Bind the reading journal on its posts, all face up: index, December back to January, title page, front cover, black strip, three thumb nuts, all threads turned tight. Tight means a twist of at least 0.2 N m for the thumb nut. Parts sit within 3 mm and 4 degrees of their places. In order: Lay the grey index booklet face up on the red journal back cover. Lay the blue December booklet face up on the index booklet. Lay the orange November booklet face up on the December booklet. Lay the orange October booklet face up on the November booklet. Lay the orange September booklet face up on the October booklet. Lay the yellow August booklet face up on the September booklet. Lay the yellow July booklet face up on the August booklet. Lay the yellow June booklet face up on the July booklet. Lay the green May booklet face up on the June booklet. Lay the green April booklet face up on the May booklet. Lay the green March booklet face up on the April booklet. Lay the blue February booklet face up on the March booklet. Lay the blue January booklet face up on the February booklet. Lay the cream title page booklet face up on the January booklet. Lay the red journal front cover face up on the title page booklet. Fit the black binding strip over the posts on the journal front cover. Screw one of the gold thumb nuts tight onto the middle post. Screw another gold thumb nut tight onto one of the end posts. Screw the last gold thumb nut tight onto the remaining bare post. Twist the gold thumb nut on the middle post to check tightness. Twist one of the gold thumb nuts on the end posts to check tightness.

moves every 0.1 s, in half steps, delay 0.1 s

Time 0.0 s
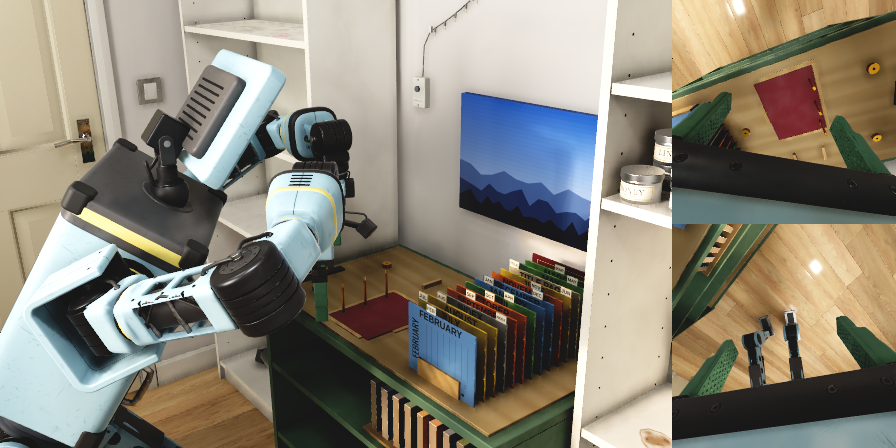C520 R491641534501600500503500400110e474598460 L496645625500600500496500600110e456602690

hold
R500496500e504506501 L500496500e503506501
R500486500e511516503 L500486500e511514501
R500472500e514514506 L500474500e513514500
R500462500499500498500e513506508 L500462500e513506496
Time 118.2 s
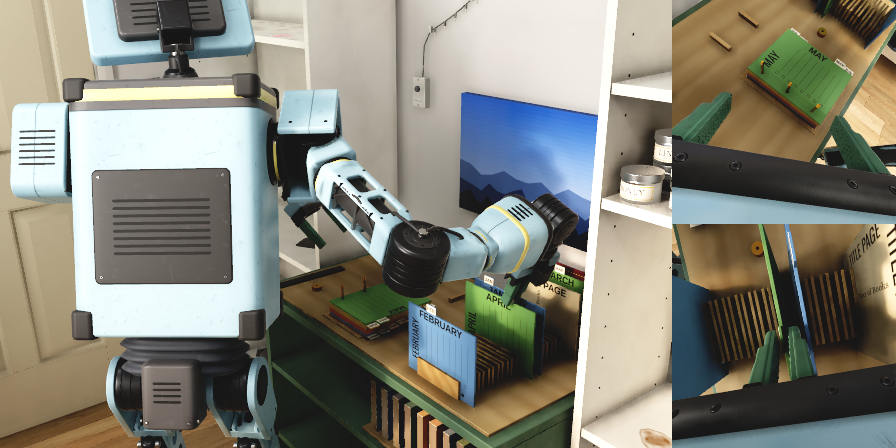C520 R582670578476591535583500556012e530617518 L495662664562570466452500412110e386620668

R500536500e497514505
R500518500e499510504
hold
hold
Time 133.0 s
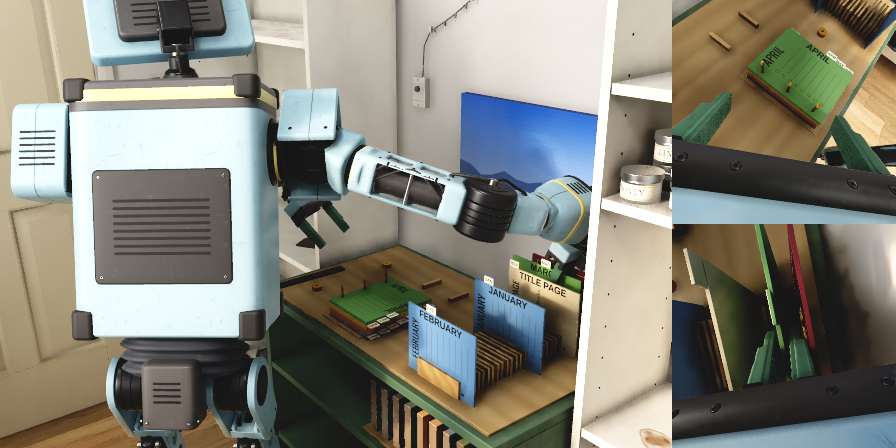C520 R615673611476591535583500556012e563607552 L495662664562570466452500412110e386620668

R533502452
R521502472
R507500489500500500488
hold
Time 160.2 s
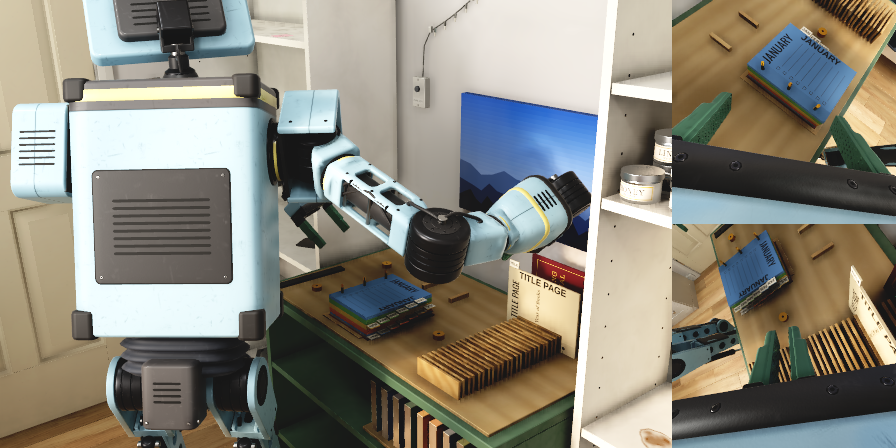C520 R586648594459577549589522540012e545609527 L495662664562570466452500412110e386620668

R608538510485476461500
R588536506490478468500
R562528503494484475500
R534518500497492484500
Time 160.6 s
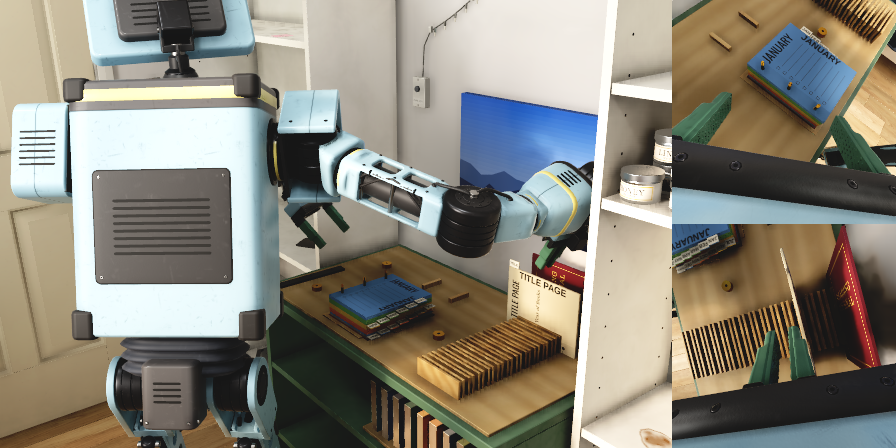C520 R606656596473589536584503554012e555606537 L495662664562570466452500412110e386620668

R510506499498498494500
hold
hold
R500518500
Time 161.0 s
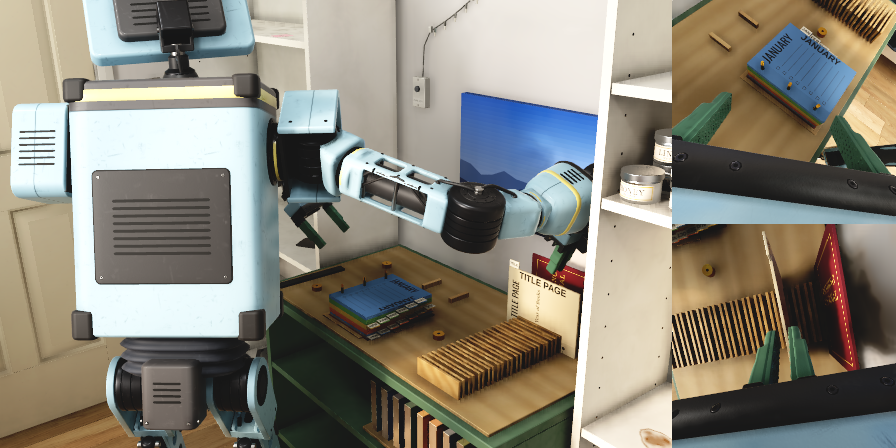C520 R609657596476591535583500556012e556605538 L495662664562570466452500412110e386620668

R500538500
R502556499
R501566497
R500556500
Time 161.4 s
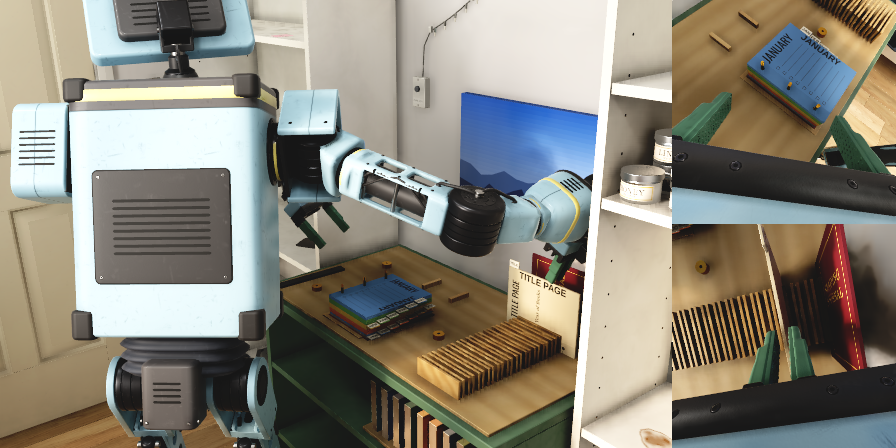C520 R609668596476591535583500556012e556609539 L495662664562570466452500412110e386620668

R500536500500500500488
R500516500
hold
hold
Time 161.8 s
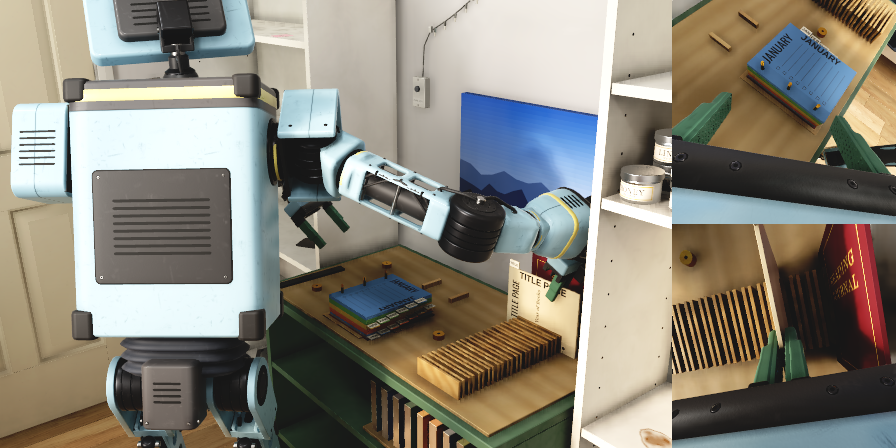C520 R609673596476591535583500556004e556611540 L495662664562570466452500412110e386620668

R500496500
R499474503
R494444508502500499500
R484410524508500504500
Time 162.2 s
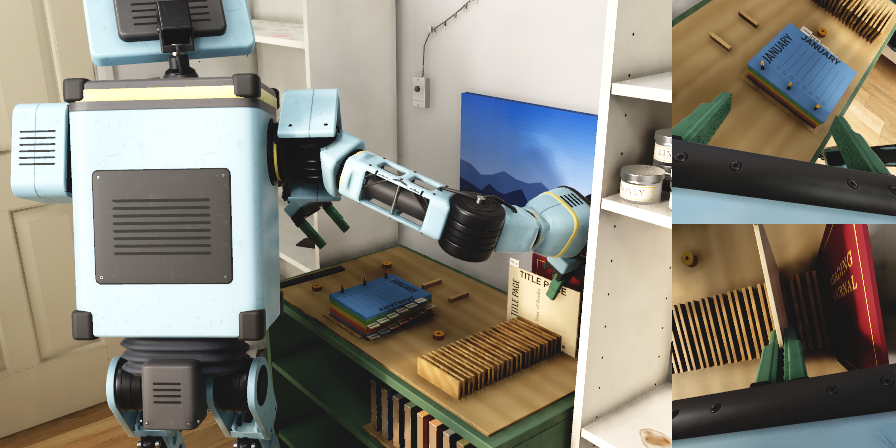C520 R608667597476591535583500556003e555608539 L495662664562570466452500412110e386620668

R475388539514502510500e501488496
R468382558521506519500
R464390570527512525500
R461406582531516530500
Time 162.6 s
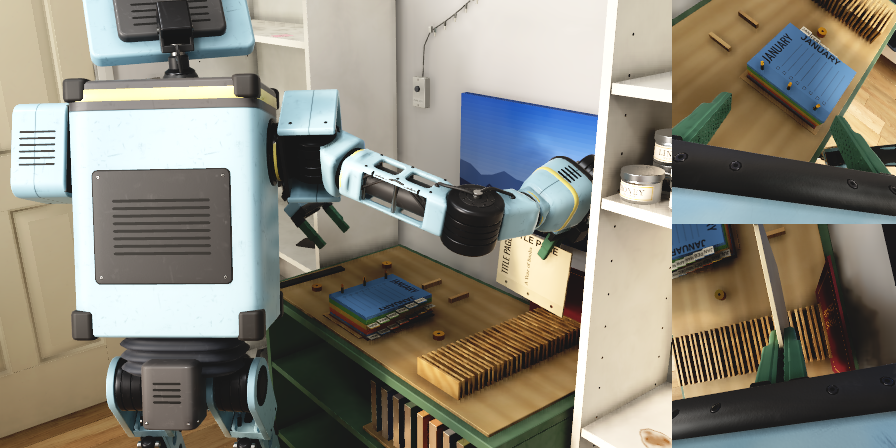C520 R603645606469583546585502553003e556607539 L495662664562570466452500412110e386620668

R460422586530518535500
R459440589529518539500
R456462581525520540500
R443478564518520543500
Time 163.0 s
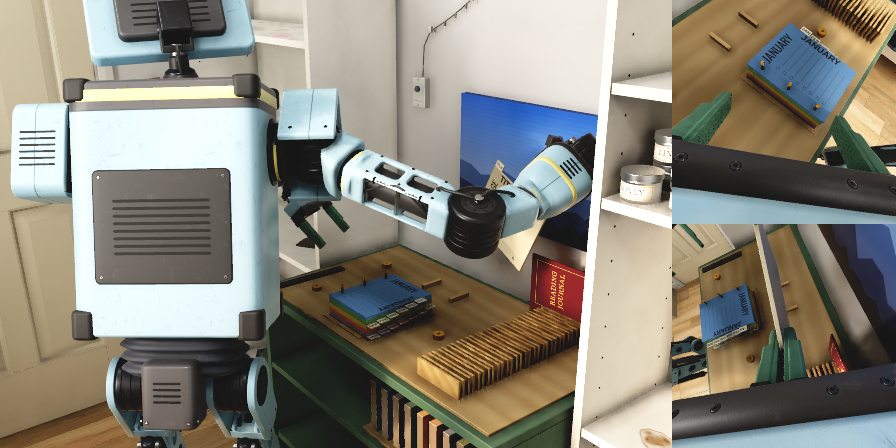C520 R594630625457561567589515543003e557611543 L495662664562570466452500412110e386620668

R428488544514522544500
R415494529510522545500
R405500519508522544500
R397508512504522545500
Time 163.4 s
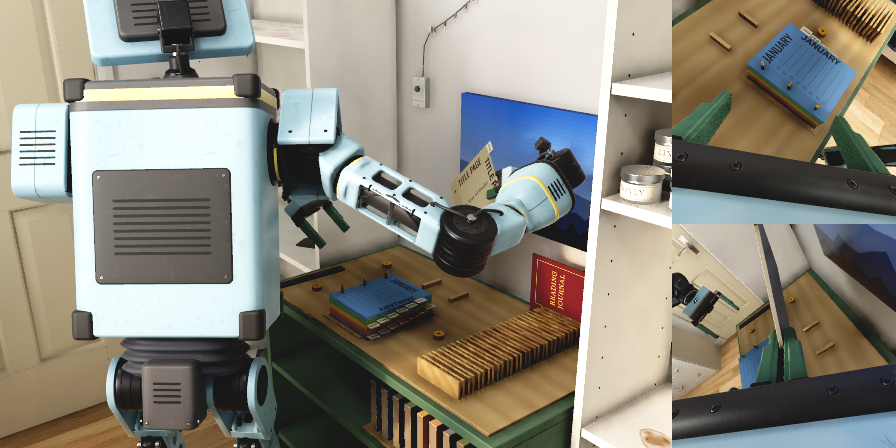C520 R575627635453537580585544529003e548620536 L495662664562570466452500412110e386620668

R389514502502522546500
R384520491500522546500
R380524486497524545500e394524437
R380530479494526542500e380518439
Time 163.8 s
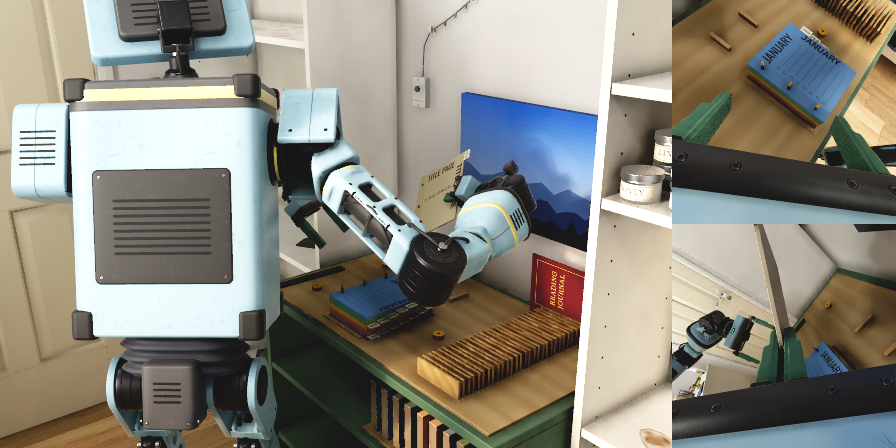C520 R554630634456524587571568518003e529626523 L495662664562570466452500412110e386620668

R383538474494526540500
R394546471494528540500
R406558467492528540500
R420574467493528538500
